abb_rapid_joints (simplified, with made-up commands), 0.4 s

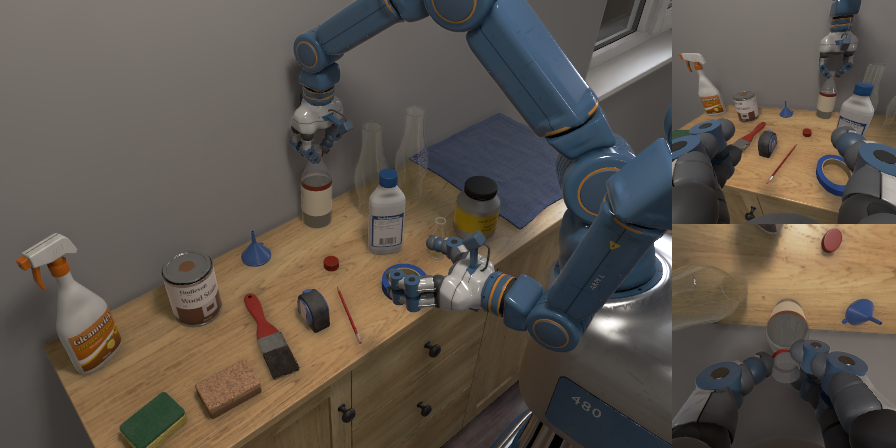R joints 55 20 -28 89 6 48 -77, 129 -686 925, -1 -10 -99, 100 -9 0, 13, tips 0 -20 116, 16 15 117, -16 17 118. L joints -56 61 -7 126 -30 -72 90, 259 -318 935, 13 -98 -14, -99 -13 0, 88, tips 0 56 116, 15 -55 117, -15 -55 117. Torso joints 120. Camera 785 53 1552, -53 -55 -64, -71 70 -2
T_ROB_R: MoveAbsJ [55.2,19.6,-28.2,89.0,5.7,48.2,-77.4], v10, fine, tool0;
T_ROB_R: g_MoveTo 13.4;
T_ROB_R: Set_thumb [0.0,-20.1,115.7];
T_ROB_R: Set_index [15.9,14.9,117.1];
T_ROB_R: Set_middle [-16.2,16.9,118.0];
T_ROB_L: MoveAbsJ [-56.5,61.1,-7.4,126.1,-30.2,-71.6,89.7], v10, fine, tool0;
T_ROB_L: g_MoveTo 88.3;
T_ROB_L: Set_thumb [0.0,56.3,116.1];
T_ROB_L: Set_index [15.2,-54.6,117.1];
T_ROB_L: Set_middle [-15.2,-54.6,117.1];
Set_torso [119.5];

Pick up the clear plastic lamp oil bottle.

T_ROB_R: MoveAbsJ [51.8,15.3,-29.1,88.1,2.2,53.1,-73.9], v150, fine, tool0;
T_ROB_R: g_MoveTo 0.2;
T_ROB_R: Set_thumb [0.0,-14.9,114.0];
T_ROB_R: Set_index [15.0,11.7,115.5];
T_ROB_R: Set_middle [-14.7,11.9,114.9];
T_ROB_L: g_MoveTo 88.6;
T_ROB_L: Set_thumb [0.0,56.1,115.9];
T_ROB_L: Set_index [15.2,-54.3,117.2];
T_ROB_L: Set_middle [-15.2,-54.3,117.2];
